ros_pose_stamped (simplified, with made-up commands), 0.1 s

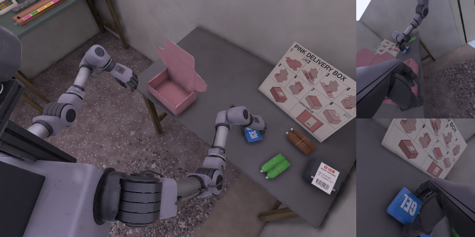R 474 -620 821, -8 -5 -100, 34 -94 2, 70, tips 15 2 124, 24 86 125, 5 87 125, -14 86 121, -35 81 110. L 603 24 954, 4 -6 -100, 29 95 -5, 31, tips 15 -23 124, 23 -70 125, 5 -70 125, -13 -70 122, -33 -71 109. Base. Camera -6 -350 1810, 46 10 -88, 10 -99 -6
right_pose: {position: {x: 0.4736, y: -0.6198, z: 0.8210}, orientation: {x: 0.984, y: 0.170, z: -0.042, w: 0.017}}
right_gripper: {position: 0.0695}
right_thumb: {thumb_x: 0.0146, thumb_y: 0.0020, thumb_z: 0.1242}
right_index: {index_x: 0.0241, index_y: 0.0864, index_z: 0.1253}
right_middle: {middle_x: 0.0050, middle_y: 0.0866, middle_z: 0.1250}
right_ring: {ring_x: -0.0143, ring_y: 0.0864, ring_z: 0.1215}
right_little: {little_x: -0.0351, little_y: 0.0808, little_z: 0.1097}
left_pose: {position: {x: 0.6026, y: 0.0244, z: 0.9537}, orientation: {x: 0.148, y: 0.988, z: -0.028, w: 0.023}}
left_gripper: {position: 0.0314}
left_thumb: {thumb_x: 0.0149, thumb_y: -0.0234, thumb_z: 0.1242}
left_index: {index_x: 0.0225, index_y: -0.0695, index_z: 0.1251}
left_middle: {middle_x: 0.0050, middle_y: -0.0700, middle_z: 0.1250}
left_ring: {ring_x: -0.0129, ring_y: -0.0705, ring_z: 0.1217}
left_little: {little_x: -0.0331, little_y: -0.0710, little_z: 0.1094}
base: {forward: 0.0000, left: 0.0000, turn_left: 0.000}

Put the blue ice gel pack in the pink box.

right_pose: {position: {x: 0.4745, y: -0.6181, z: 0.8569}, orientation: {x: 0.983, y: 0.178, z: -0.038, w: 0.020}}
right_gripper: {position: 0.0545}
right_thumb: {thumb_x: 0.0155, thumb_y: 0.0221, thumb_z: 0.1238}
right_index: {index_x: 0.0231, index_y: 0.0772, index_z: 0.1251}
right_middle: {middle_x: 0.0050, middle_y: 0.0817, middle_z: 0.1251}
right_ring: {ring_x: -0.0142, ring_y: 0.0839, ring_z: 0.1213}
right_little: {little_x: -0.0353, little_y: 0.0807, little_z: 0.1097}
left_pose: {position: {x: 0.6031, y: 0.0240, z: 0.9539}, orientation: {x: 0.148, y: 0.988, z: -0.028, w: 0.024}}
left_gripper: {position: 0.0320}
left_thumb: {thumb_x: 0.0148, thumb_y: -0.0232, thumb_z: 0.1242}
left_index: {index_x: 0.0226, index_y: -0.0695, index_z: 0.1252}
left_middle: {middle_x: 0.0050, middle_y: -0.0705, middle_z: 0.1256}
left_ring: {ring_x: -0.0133, ring_y: -0.0707, ring_z: 0.1218}
left_little: {little_x: -0.0331, little_y: -0.0708, little_z: 0.1094}
